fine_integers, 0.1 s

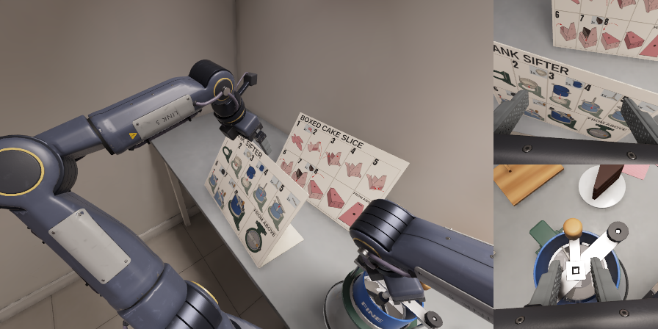R 364 -102 237, 27 -42 -87, -84 -55 0, 34. L 460 329 357, 49 -9 -87, -17 -98 0, 110. Base. Head 35 42. Camera 40 49 722, 61 43 -67, 57 -82 0
36352,-10197,23709,24760,-13426,6603,3421,46009,32929,35748,29812,-2617,7993,11000,0,0,0,6120,7315

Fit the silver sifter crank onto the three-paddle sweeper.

36314,-10105,24173,24742,-13444,6621,3666,46034,32923,35739,29819,-2621,8000,11000,10,7,1,6116,7315
